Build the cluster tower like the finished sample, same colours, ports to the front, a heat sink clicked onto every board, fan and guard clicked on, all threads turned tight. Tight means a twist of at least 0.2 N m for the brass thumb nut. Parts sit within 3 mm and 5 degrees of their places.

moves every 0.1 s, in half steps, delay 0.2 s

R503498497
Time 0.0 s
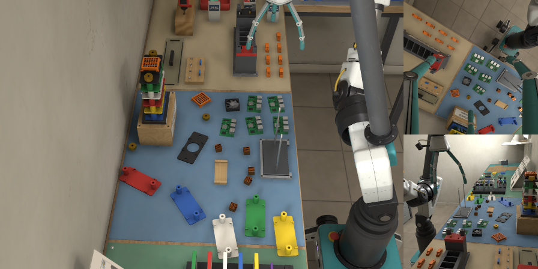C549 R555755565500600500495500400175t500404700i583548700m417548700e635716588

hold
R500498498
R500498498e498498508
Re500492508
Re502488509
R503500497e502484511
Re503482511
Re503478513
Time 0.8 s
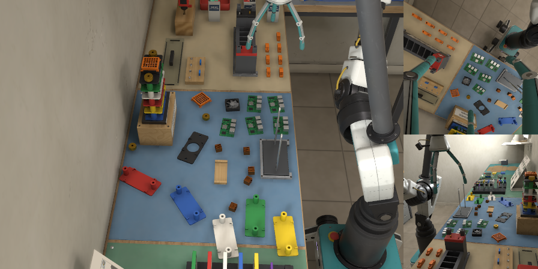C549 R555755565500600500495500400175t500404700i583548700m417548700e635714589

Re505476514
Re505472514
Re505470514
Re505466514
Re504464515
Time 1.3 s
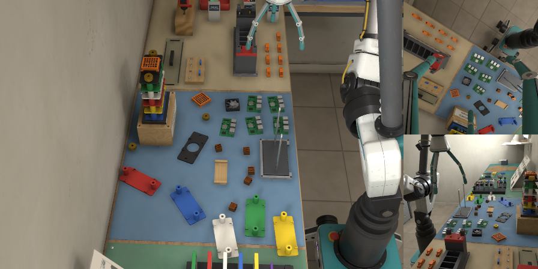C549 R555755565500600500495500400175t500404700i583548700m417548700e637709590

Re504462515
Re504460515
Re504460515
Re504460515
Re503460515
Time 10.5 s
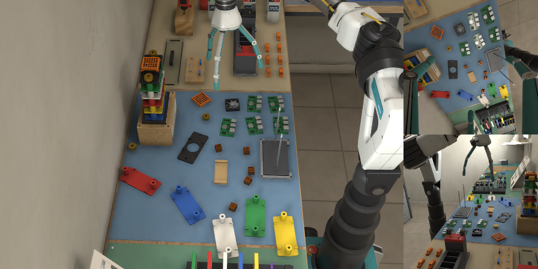C549 R516751524504599485560485422175t500404700i583548700m417548700e570715593

R498482500512498503500e550354498
R501478504509500504500e544392498
R502486507
hold
hold
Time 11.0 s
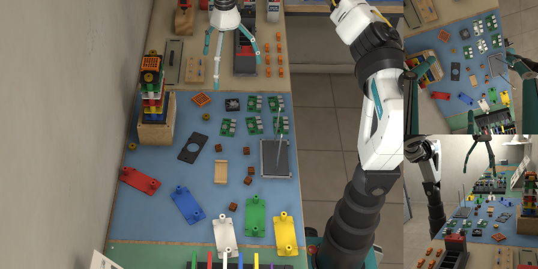C549 R515748524503600494564493423175t500404700i583548700m417548700e573695590

hold
hold
hold
hold
R503496495
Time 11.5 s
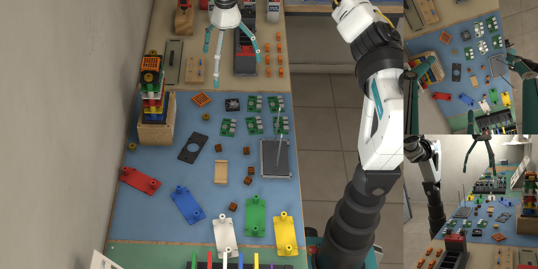C549 R515747525503600495564494423175t500404700i583548700m417548700e574693590

hold
R504496493
hold
hold
hold
R492502482500494500500t500501500i499499500m501499500
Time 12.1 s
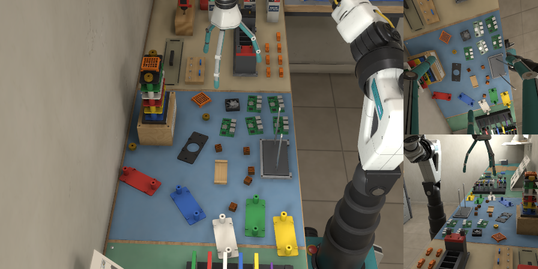C549 R515747524503600495564494423175t500404700i583548700m417548700e574693590

R482510463500488500500t500507500i494497500m506497500
R466530438498474500500t500512500i490494500m510494500
R455550421498460501500t500511500i490495500m510495500
R449568412496444501500t500511500i491495500m509495500
R448576409493436502500t500511500i491495500m509495500e427522454
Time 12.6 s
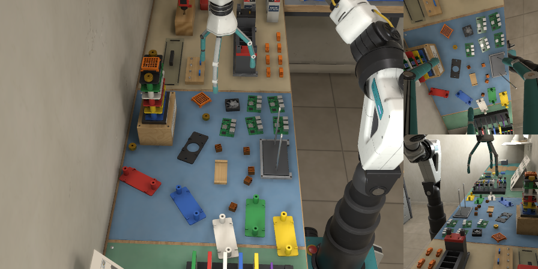C549 R513749520503600495569494428163t500412700i576544700m424544700e569692587

R449580412491428504500t500511500i491494500m509494500e430524450
R449580414491424504500t500511500i491494500m509494500
R452578416490422506500t500511500i491494500m509494500
R454576419490420506500t500511500i490495500m510495500
R455576421488420507500t500511500i490495500m510495500
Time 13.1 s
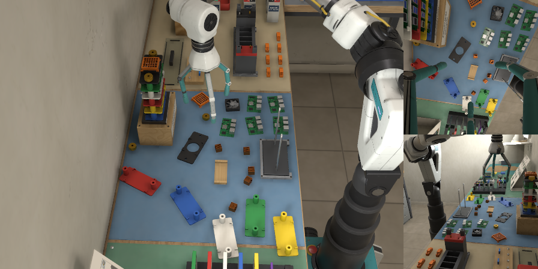C549 R500767500506599492596492473123t500433700i559534700m441534700e552696576

R457578424488420507500t500511500i490495500m510495500
R455582423488422507500t500511500i490494500m510494500
R453584421487422509500t500512500i490494500m510494500
R452588418487426509500t500512500i490494500m510494500
R454590419489430510500t500512500i490494500m510494500
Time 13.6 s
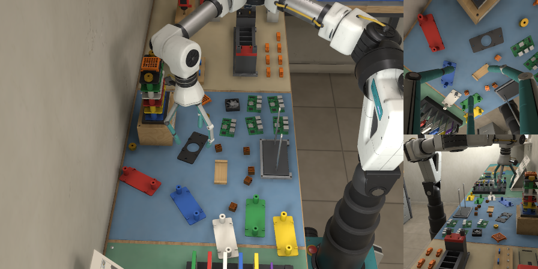C549 R490784483508599488595496531085t500452700i543525700m457525700e538706564

R457592424489436510500t500512500i489494500m511494500e459556430
R460590429492444508500t500513500i489494500m511494500
R470576445492460506500t500511500i489494500m511494500
R480560462497476505500i495497500m505497500
R492534482i495497500m505497500
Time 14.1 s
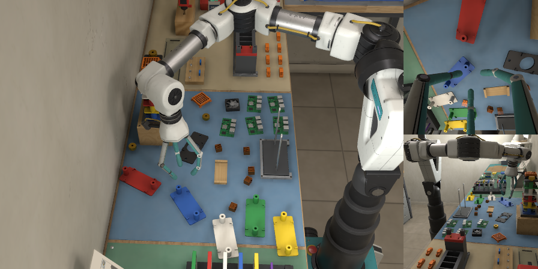C549 R480803467510598485569504572045t500474700i526515700m474515700e528718548

Rt500507498i493495498m507495498
Rt500501500i498499500m502499500
R502498499
Ri502501501m498501501
R500500498t500499500
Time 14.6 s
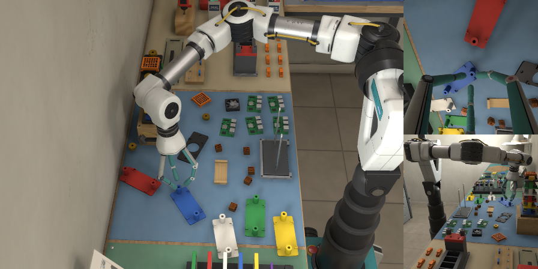C549 R478810463509598484564506577026t500481699i517510699m483510699e526723543

R499510498498500500500
R496522499
R498532500
R498534500
R500524498
hold
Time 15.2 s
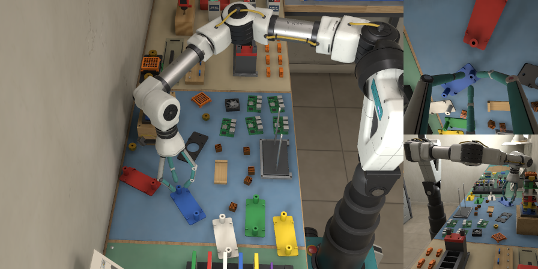C549 R477813464510598483564507576031t500478700i519511700m481511700e526725543

hold
hold
Rt500505500i495497500m505497500
hold
Rt500505500i495497500m505497500
Rt500502499i498499499m502499499
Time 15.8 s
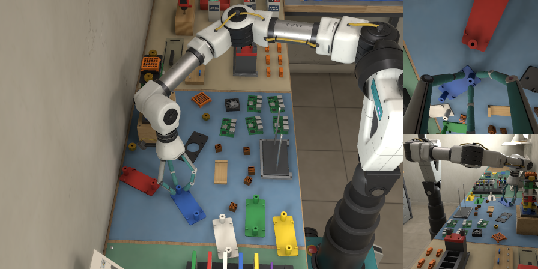C549 R477816464509598483564507576028t500480700i518510700m482510700e526727543

Rt500506498i493496497m507496497
Rt500510497i488493495m512493495
Rt500507498i490495497m510494497
hold
Rt500507498
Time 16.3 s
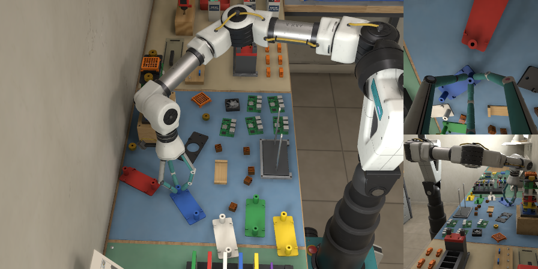C549 R477816464509598483564507576013t500487698i511506698m489507698e526727543

Ri492495497
Ri492494497
Rm509494496
Ri491494497m510494496
Rt500508498
R506486499
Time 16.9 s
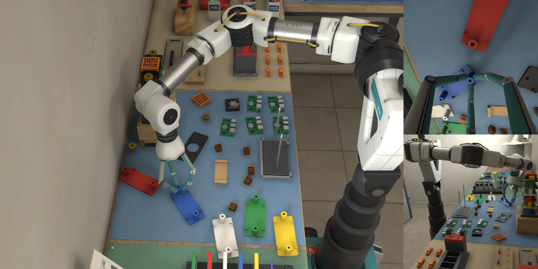C549 R477816464509598483564507576012t500487699i511506698m489506699e526727543

R510468502
R526444512500504500500
R550426524500508500500
R571414538500514500500
R585410547500516498500
R593412551500518498500
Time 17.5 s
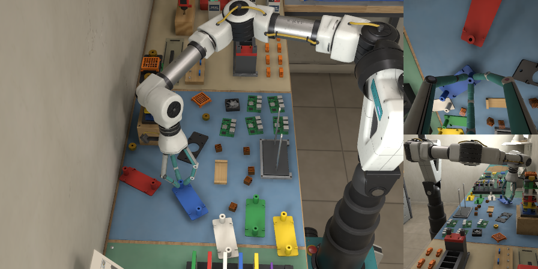C549 R480809466509598483566507575012t500487699i511506699m489507699e528723547

R595414552500520498500t500508497m509493496
R596416552500522498500e562452585
R598416553502524499500
R600420553502526499500
R600422553500526498500
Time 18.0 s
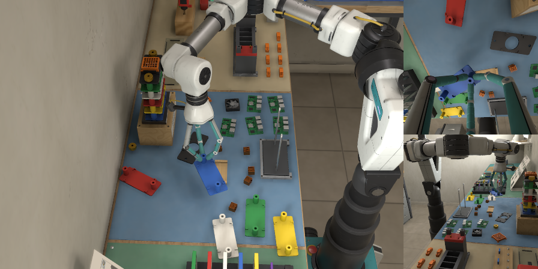C549 R497793475506598482574507567012t500487699i511506699m489506699e539712566

R602424555500526498500
R604426556500526498500
R604428556500526498500
R604430556500524498500
R605434558500522498500e605494567
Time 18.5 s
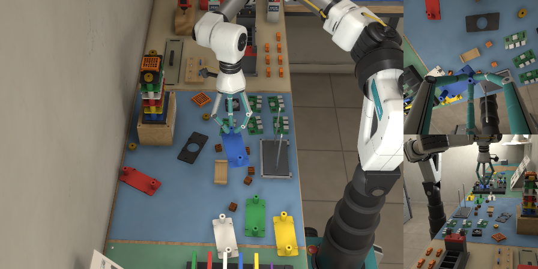C549 R520775488502598482587507550012t500487699i510506699m489506699e556705582

R607438559500520498500e611498562
R609450559500518498500e617508559
R610468557499518498500
R593492549499514498500i491493496
R566516534
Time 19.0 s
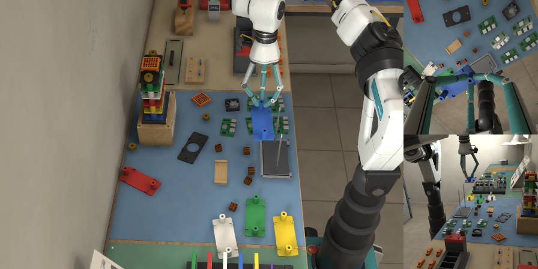C549 R542761501499598481594508534012t500487699i510506699m489506699e577703595

R537524517500504498500
hold
hold
R503500497
hold
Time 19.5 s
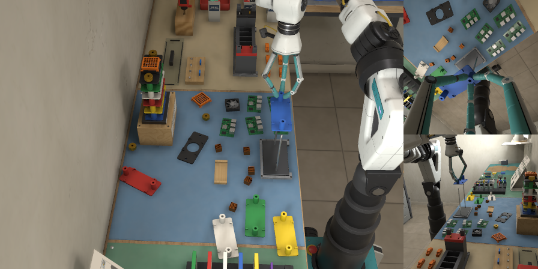C549 R555763508498598480596507528012t500487699i510506698m489506699e593709601

hold
R501510496500498500500
R501522494500496500500
R503530495500494500500
R503530497
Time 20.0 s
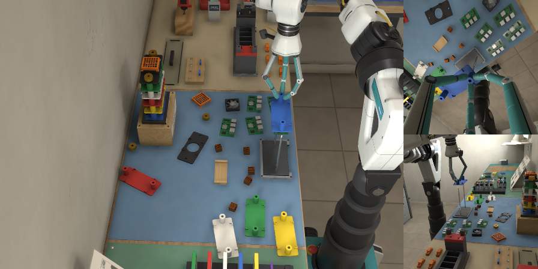C549 R555764508499598480596507528012t500487699i510506698m489506699e593709601

R503526497
R503522497
R503520497
R503520497i492493497
R500522498
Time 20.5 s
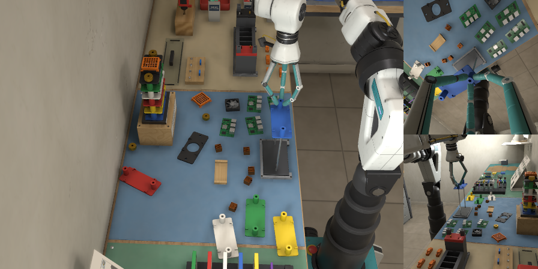C549 R556770508499598480595507531012t500487699i510506698m489506699e593711601

R501520496
hold
R503504497
R503500497
hold
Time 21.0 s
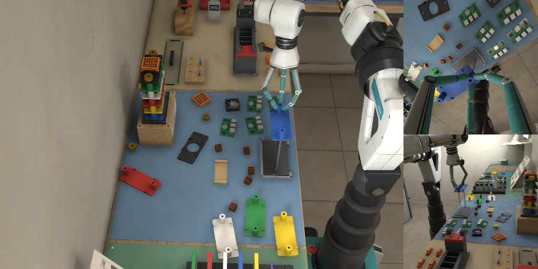C549 R556775508499598480595507530012t500487698i511506699m489506698e593712601

hold
R501486496
R503474497
R501462496
R503460497
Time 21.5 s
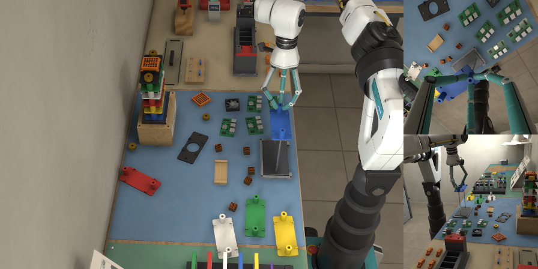C549 R556774508499598480595507530012t500487698i511506699m489506698e593712601

R501460496
R500464498
R503474497
hold
Ri491493496m508493497
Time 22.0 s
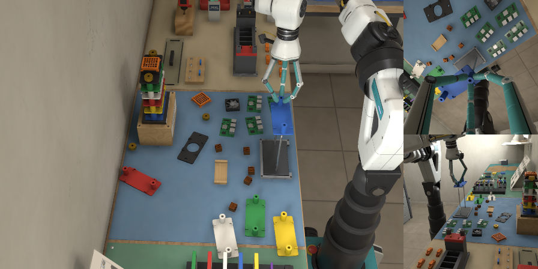C549 R555766508499598480595507531012t500487699i511505699m489506698e592710601

hold
hold
R500508498500502500500
R500518498500504500500
R500524498
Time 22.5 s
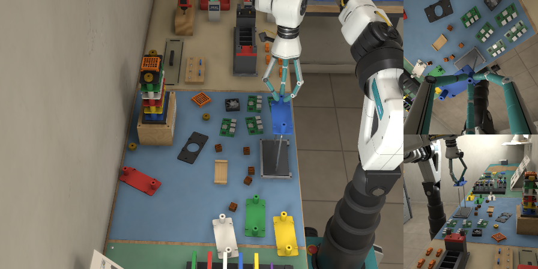C549 R556766508499598480595507531012t500487699i511505698m489506699e592710601

R502522499
R502518499
R503516497e521504507
R501516496
R501516496
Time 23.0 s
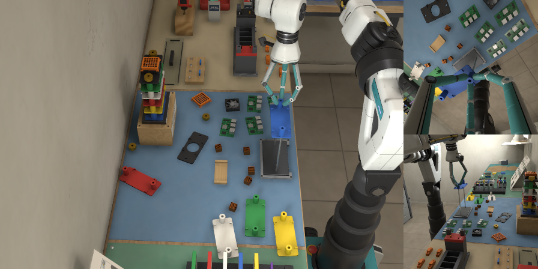C549 R556770508499598480596507529012t500487699i511505698m489506699e593711601

R501516496
R502516499
R502512499
hold
hold
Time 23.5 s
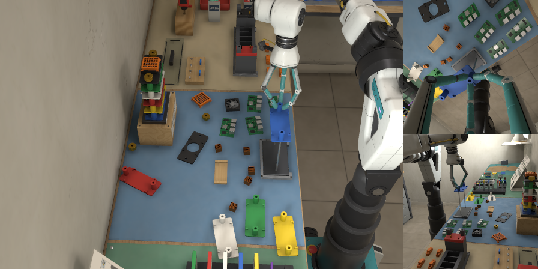C549 R555774508499598480596507529012t500487699i510505698m489506699e593712601

hold
R503512497
R503528497
R503546497
R503556497
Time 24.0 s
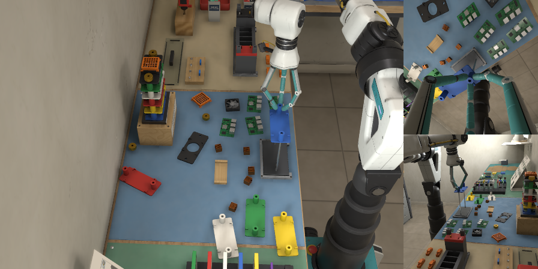C549 R556776508499598480596507529012t500487699i510505698m489506699e594712601

R502568499
R502576499
R502582499
R502582499
R503582497
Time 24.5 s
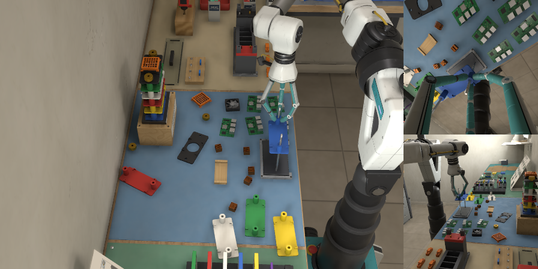C549 R556790508499598480596506529012t500487699i510505698m489506699e594716602

R501580496
R503572497e500514500
R502562499
R502546499i492494497m509493496
R502532499
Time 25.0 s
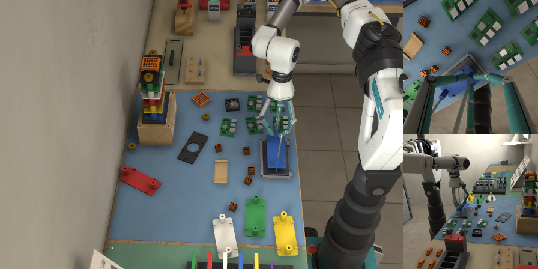C549 R556807508499598480596506529012t500487699i510505698m489506699e592721601

R501516496
hold
hold
hold
R502498499t500507498i494495498m507495497
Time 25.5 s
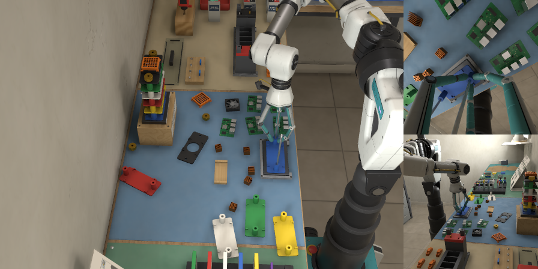C549 R556813508499598480596507529012t500487699i510505698m489506699e591722601

Rt500502499i498498499m502498499
Rt500499500i501500500m499500500
Rt500499500i501501500m499501500
Rt500499500i502501500m498501500
Rt500498500i502501500m498501500
Rt500495500i505503500m496503500
Rm496503500
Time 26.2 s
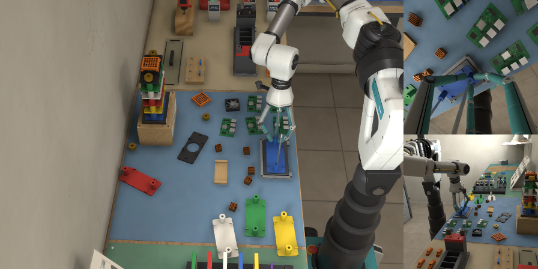C549 R556813508499598480596507529017t500484699i513507699m487507699e591722601

Ri504503501
Rt500499501
hold
Rt500499500m499501500
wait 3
R503476497
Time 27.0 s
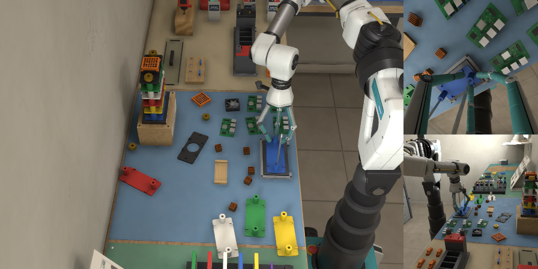C549 R556813508499598480596507529030t500479699i518510700m481511699e591722601

R503452497
R501416496
R501392496
R501372496
R503366497
R502362499
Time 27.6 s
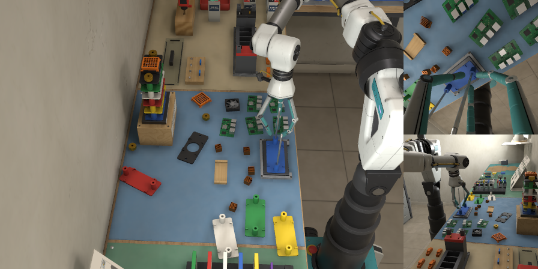C549 R556802508499598480596507529030t500479699i518511700m481511699e593719601

R497366495t500497501i503502500m497502501e504464499
R472392489502504499500e474456490
R441428480504506499500t500497500m498501500
R416488473509510498500
R406540471511514497500
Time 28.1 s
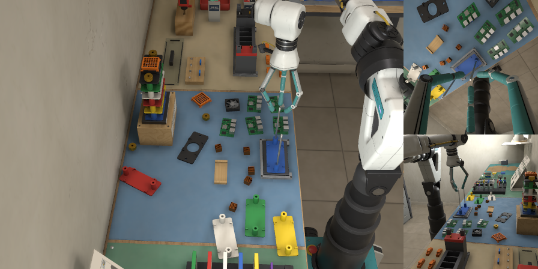C549 R555774508498598481596507528035t500476700i520512700m479512700e593712601

R416584473515518497500
R431608477515522497500
R451622480517522498500e423520461
R465628483516522500500
R476628488514520501500
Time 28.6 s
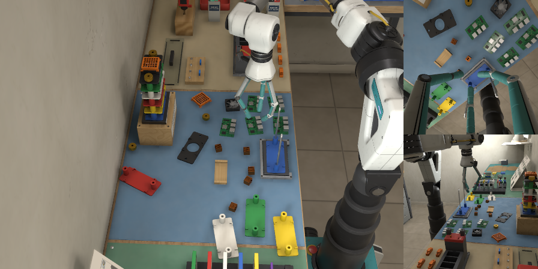C549 R537782504500599489598502518037t500475699i521512700m479512699e571708593

R485622492512516501500
R495602495508512500500
R499576496506508501500
R501542496
hold
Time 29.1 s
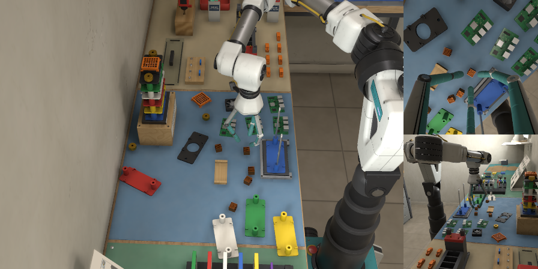C549 R531809502501600499600499505037t500475699i521512700m479512699e557715584

R502502499
hold
hold
hold
R503508497
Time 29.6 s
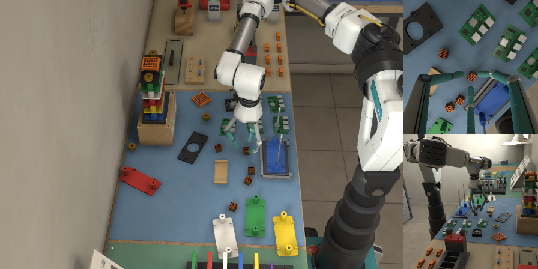C549 R531814502500600500600500503037t500475699i521512700m479512699e556718583

R503520497e501502502
R505528497500498500500
R504528499
hold
R502508499
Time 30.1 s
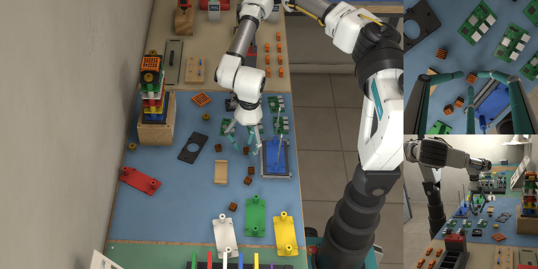C549 R531817502500600500600500503037t500475699i521512700m479512699e555718583

hold
Rt500503500i497498500m502499500
Rt500505500i495497500m504498500
Rt500505500m504498500
Rt500505500i495497500m504498500
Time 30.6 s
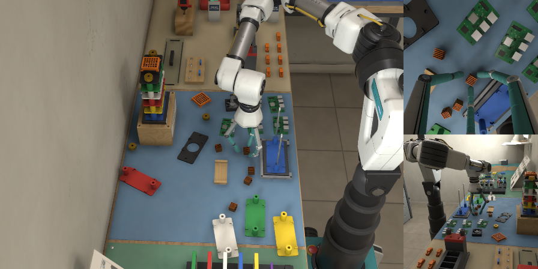C549 R531820502500600500600500504033t500477699i519511700m480512699e555719583

Rt500505500i495497500m504498500
Rt500505500i495497500m504498500
Rt500505500i500500499m499500500
Rt500505500i500501499m499500500
Rt500502499i495497498m504498498
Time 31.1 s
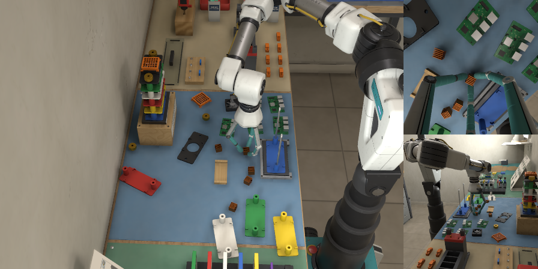C549 R531820502500600500600500504020t500485699i514508700m484509700e555719583

Rt500505498i489494497m511494497
Rt500509496i484491494m516491494
Rt500511496i483492494m516492494
hold
Rt500509497m516492495
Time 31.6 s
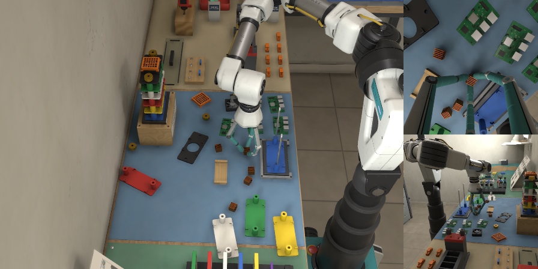C549 R531820502500600500600500504015t500489698i513506699m485508699e555719583

hold
hold
R502484500
R504468509
R506458536500498498500
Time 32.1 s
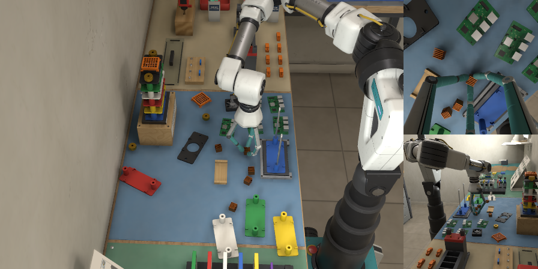C549 R531820502500600500600500504015t500489698i512506699m485507699e555719583

R511460564501496496500
R515470592503494497500
R518478603503494497500
R518490603503494497500
R516500596503494495500
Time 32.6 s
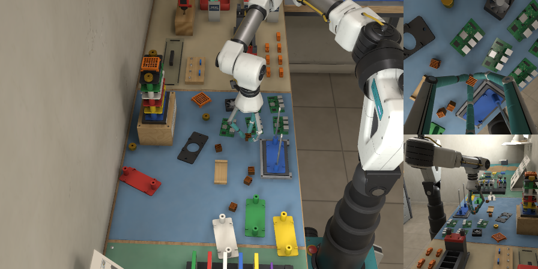C549 R533813514501600501600499506015t500489698i512506699m485507699e565717590

R513510573
R509518549
hold
R502508509502498500500
hold
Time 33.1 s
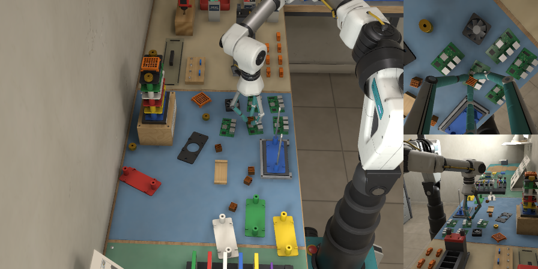C549 R536814531504600502599496509015t500489698i512506699m485507699e583719599

hold
hold
R505506497499500498500
R505516495497500497500t500508497i483493494m516492494e504502501
R505522495e505502503
R503518497e504504501
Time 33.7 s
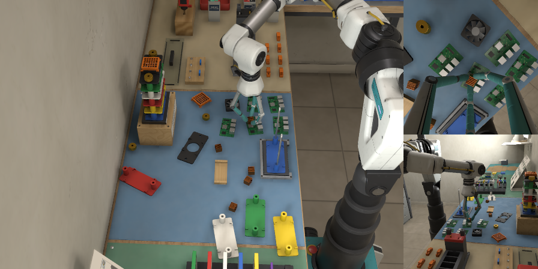C549 R536816532504600502599495510015t500489698i512506699m485507699e584719599

R502510499e507502504
hold
hold
hold
Rt500506498i487495495m513494495
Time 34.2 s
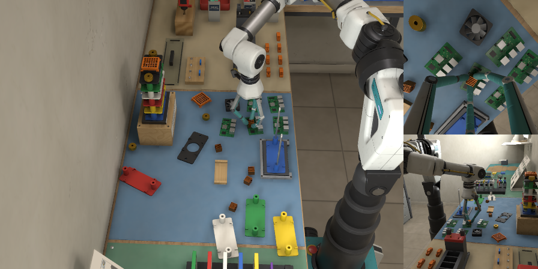C549 R537819532505600501599495510015t500489698i512506699m484507699e583720599

Rt500502500i496498499m504498499
Rt500499500i501500500m499500500
Rt500499500i501501500m499501500
Rt500498500i501501500m499501500
Rt500498500i502501500m498501500
Rt500497500i503502500m497502500
Rt500496500i503502500m498502500
R501498496t500496501i502502500m501501500
Rt500496501
hold
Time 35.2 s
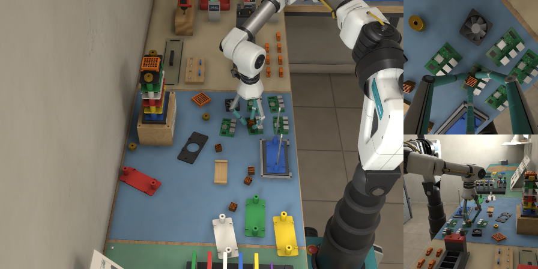C549 R537819532505600501599495510026t500483699i517509699m480510700e583720599

hold
Rt500499500
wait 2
R505488497499500504500
R507480498499500506500
R509472498498500508500
R509474498500502508500
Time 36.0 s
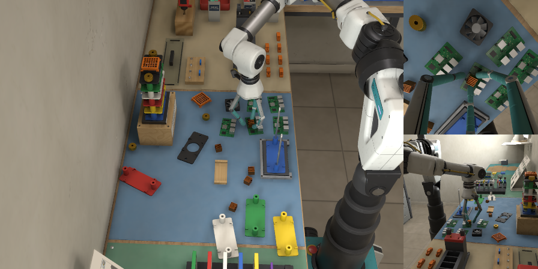C549 R537819531505600501599495510029t500479699i518510699m482510700e583720599

R507482498
hold
R502496499
hold
Rt500505500i496498500m505498500
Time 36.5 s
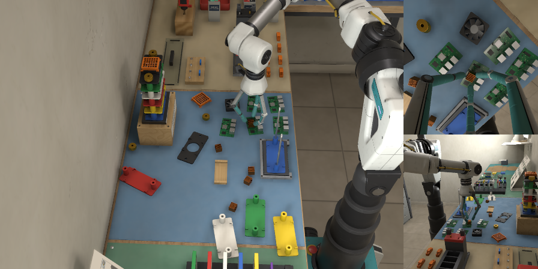C549 R538815531500600500600500509029t500479699i518510699m482510700e588719600

hold
Rt500505500i496498500m505498500
Rt500505500i496498500m504497500
Rt500505500i496498500m504497500
Rt500505500i496498500m504497500
